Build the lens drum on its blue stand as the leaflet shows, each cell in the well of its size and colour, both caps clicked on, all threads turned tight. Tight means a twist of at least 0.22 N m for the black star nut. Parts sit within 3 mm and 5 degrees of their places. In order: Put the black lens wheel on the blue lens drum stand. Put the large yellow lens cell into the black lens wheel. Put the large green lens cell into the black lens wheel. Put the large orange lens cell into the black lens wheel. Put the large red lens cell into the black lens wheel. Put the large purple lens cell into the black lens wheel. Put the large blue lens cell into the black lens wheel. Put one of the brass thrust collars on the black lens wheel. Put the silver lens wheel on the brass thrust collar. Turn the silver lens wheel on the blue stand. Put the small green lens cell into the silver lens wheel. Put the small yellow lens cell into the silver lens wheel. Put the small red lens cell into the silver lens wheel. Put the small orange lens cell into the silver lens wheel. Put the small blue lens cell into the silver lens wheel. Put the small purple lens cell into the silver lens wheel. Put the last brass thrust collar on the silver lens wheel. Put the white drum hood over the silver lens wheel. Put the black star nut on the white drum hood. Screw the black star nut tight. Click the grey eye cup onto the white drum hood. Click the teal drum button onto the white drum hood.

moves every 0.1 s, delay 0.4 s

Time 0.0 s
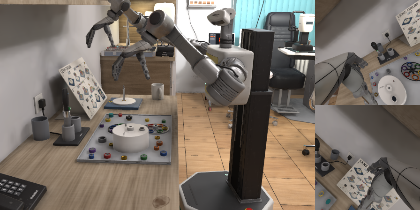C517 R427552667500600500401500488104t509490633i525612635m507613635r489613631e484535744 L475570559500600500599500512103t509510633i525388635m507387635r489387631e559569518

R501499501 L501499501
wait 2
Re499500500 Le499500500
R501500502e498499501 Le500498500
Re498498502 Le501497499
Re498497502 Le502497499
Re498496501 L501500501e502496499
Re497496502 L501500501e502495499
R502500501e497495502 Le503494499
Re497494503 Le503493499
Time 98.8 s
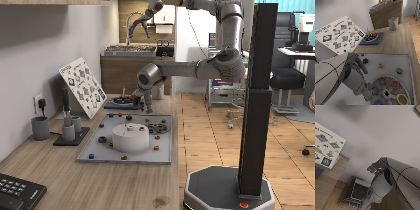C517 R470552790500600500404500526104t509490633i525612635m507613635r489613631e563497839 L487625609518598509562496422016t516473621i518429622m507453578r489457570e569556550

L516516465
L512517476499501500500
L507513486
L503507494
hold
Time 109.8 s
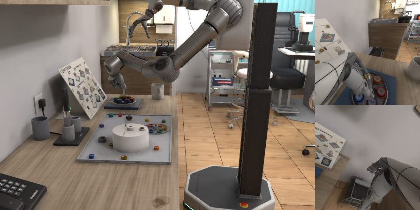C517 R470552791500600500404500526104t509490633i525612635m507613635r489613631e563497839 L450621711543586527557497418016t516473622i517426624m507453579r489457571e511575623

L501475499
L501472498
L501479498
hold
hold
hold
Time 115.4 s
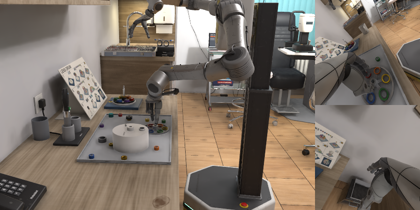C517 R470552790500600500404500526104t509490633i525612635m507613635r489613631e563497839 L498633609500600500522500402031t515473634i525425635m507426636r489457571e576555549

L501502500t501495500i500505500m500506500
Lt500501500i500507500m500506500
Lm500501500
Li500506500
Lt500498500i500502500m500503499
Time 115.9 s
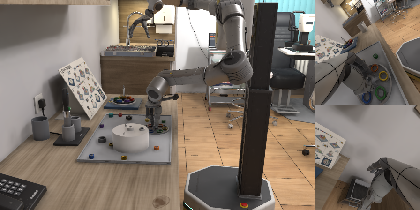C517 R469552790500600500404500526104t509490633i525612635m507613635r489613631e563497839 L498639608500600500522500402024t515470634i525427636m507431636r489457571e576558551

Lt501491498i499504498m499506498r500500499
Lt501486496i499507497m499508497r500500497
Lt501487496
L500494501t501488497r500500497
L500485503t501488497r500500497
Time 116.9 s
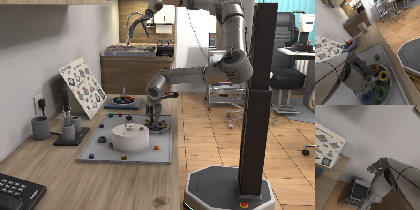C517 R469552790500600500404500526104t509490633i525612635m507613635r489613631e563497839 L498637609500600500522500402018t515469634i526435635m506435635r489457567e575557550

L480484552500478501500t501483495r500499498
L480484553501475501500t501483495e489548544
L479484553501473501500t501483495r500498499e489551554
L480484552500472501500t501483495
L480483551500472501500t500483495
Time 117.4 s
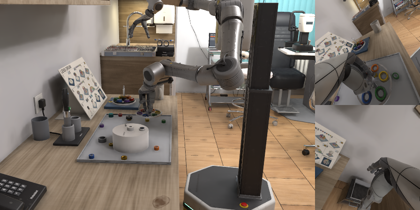C517 R469552790500600500404500526104t509490633i525612635m507613635r489613631e563497839 L489626626501600500539499408017t515469634i526435636m507435635r489456562e570565556

L480483550500472501500t500483495
L480484549499471501500t500483495
L480484549499471501500t500483495
L480484551499471501500t500483495
L479486552499472501500t500483495
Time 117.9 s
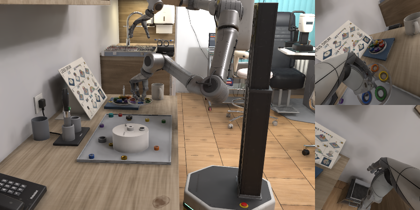C517 R470552791500600500404500526104t509490633i525612635m507613635r489613631e563497839 L477618652501600501577500436017t515469634i526435635m507435635r489453560e562588582

L480487553499474501500t500483495e468497568
L480488553500476500500t500483495e458485551
L479489552500478500500t500483495e450475540
L479492549499482501500t500483495e449470533
L480494545499487501500t500483495e458471532
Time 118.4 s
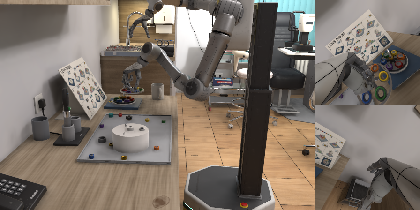C517 R470552791500600500404500526104t509490633i525612635m507613635r489613631e563497839 L464609680500600500599500487017t515469634i526435635m507435635r489453560e548598619

L484499536500493501500t500483495e474480530
L490505526501497500500t500483495e489489523
L495507514t500483495
L499503505t500483495
Lt500483495
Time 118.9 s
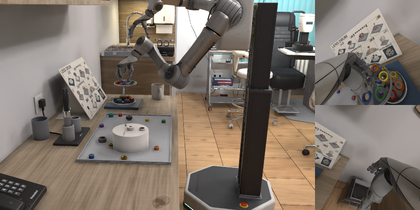C517 R469552791500600500404500526104t509490633i525612635m507613635r489613631e563497839 L452606705500600499598501519017t515469634i526435635m507435635r489453560e525587640

L501500498t500483495
Lt499483495
L501501498500500501500t499483495i499508498
L502505498500499501500t499483495
L502508498500498501500t499483495
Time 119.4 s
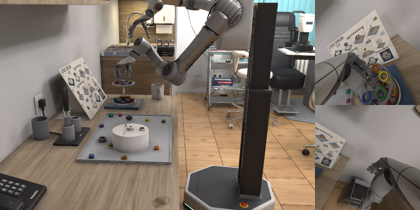C517 R470552791500600500404500526104t509490633i525612635m507613635r489613631e563497839 L450608711500600499598500520017t515469634i526435635m507435635r489453560e522584646

L502508498t499483495i498508497
L501509499t499483495
L501511499t499483495
L501515499t499483495
L501518498t499483495
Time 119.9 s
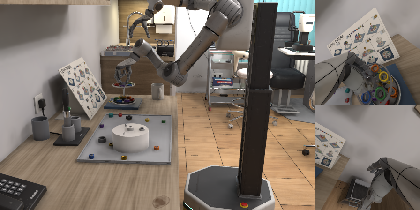C517 R470552791500600500404500526104t509490633i525612635m507613635r489613631e563497839 L450611711499600499598501522017t515469634i526435636m507435635r489453560e523585646

L501520498t499483495
L501520499t499483495
L501518499t499483495
L501514499t499483495m500508497
L501508499t499491498i499504499m500504499
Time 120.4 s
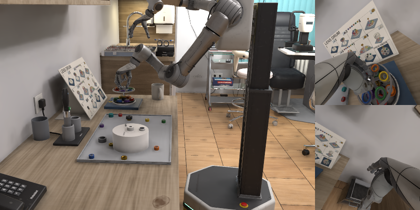C517 R470552791500600500404500526104t509490633i525612635m507613635r489613631e563497839 L450619711499600499598501522017t515469634i526435635m507435635r489453560e525587645

Lt500501500i500501500m500501500
Li500499500m500500499
Lm500499500
Lt500500499i500499500
Lt500501500i500499500m500499500
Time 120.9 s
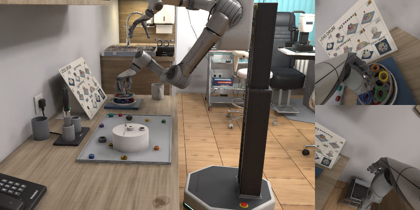C517 R470552791500600500404500526104t509490633i525612635m507613635r489613631e563497839 L450626711499600499598502522018t515469634i526435636m507435636r489453560e527589645

Lt499505500i500495500m500495499
Li500493499m500491499r500502505
Lt500502500i500494500m500494500r500503507
Lt500499500i500497500r500503507
Lt500497500r500501506
L500499498
hold
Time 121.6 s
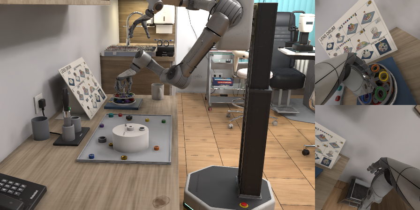C517 R470552791500600500404500526104t509490633i525612635m507613635r489613631e563497839 L450626711499600499598502522029t514475634i526429635m507428635r489454561e527589645

L501499498r500500501
Le496498498
hold
L500499499500502500500
L501499499500510500500
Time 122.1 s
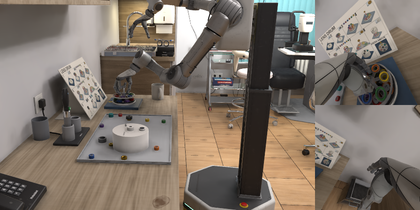C517 R470552791500600500404500526104t509490633i525612635m507613635r489613631e563497839 L450626711499600499598502522030t515472634i526426636m507426635r489456571e527589645

L501499499501520500500e490495475
L501499498501529500500
L500499497500535500500
L501499498500539500500e482485460
L501498499501542499500
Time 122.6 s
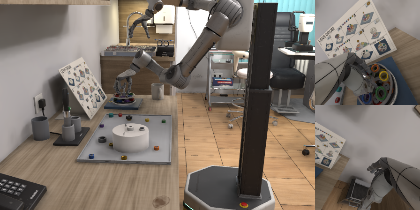C517 R470552791500600500404500526104t509490633i525612635m507613635r489613631e563497839 L450626711499600499598502520030t515472634i526426636m507426635r489457571e526588643

L501498498501543499500
L501498498502543499500
L500497498502541499500
L500497498502538499500t500499500i500502500m500502500
L499497498501533499500t501495500i500505500m500505500
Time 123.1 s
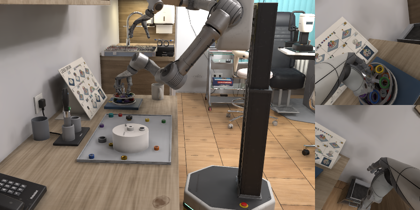C517 R470552791500600500404500526104t509490633i525612635m507613635r489613631e563497839 L450626711498600499590501456030t515472634i526426636m507426635r489457571e519582623

L500497499501526500500i500505500m500505500
L500498499501515500500t501496500i500506500m500505500
L501498499501506499500t501497500i499501500m500505500
Lt500501500m500506500
Lt500495499i499505499m500503499
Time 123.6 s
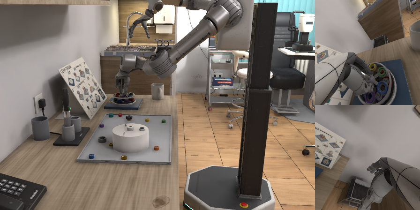C517 R470552791500600500404500526104t509490633i525612635m507613635r489613631e563497839 L450626711499600501541501409026t515471634i526428636m507428635r489457571e506565612

Lt501489497i499508498m499505497r500500497
Lt501486496i499509497m499506496
L501499498500499500500t501489497i499507498m499505497r500500497
L501499499500490500500t500490497i499507498r500500497
L501499499500480500500t500490497m500505498r500500497
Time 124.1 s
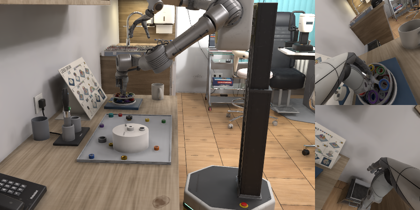C517 R470552791500600500404500526104t509490633i525612635m507613635r489613631e563497839 L450626711499600502528502404020t515468634i525431636m507433637r489457571e502561612

L502500499500472500500t500488497i499509498r500500497
L502500499500466501500t500486496i499509497m500506498r500499497
L502500500500461501500t501485495i498510497m500507497r500499497
L501500500500458501500t500485495r500499497
L501500500500457501500t500485495r500499498e524528533
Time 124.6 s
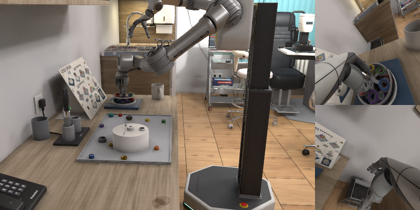C517 R469552791500600500404500526104t509490633i525612635m507613635r489613631e563497839 L450626711500600501537502407018t516466634i526431636m506433635r489456566e505564612

L501500500499458501500t500485495
L501499500499459501500t500484495m500506498r500498499
L500499500499462501500t500484495
L500499499499467501500t500484495m500505498
L500499499499473500500t500484495i499508497
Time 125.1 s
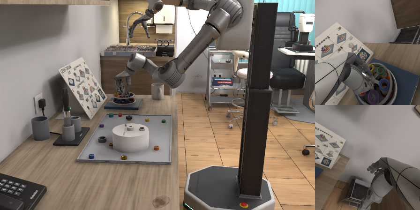C517 R470552791500600500404500526104t509490633i525612635m507613635r489613631e563497839 L450626711499600501589501455017t516466634i526432636m507434635r489455561e518581622

L500499499499484500500t500483495
Lt500483495
L500499499t500483495
Lt500483495
Lt500487497i499506499m500503499
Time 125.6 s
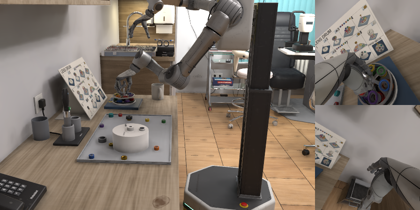C517 R470552791500600500404500526104t509490633i525612635m507613635r489613631e563497839 L450626711499600500599501511017t516467634i526433635m507434635r489453560e525588640

Lt500496499i500502500m500501500
Lt500501500i500499500m500499500
hold
Lm500499500
Lt500500499i500499500m500499500
Lt500502500i500497500m500497500
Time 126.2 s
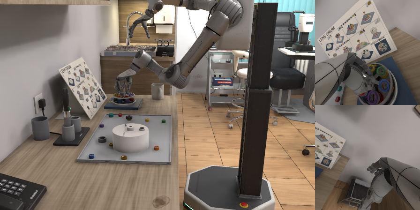C517 R470552791500600500404500526104t509490633i525612635m507613635r489613631e563497839 L450626711499600499598501520018t516468634i526433636m507434635r489453560e526587643

Lt500503500i500496500m500496500
Lm500497500
Lt500501500i500498500m500497500r500501503
Lr500501505
Li499499500m500498500r500501506
L501497499r500501506
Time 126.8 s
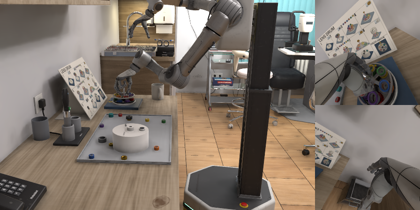C517 R470552791500600500404500526104t509490633i525612635m507613635r489613631e563497839 L450626711499600499598501520025t515471634i526429635m507430635r489453560e525587643

L501489499r500502505e494496500
L501477499r500502504e491494500
L500464499e489492502
L500459499e489491505
L501471499e492493505
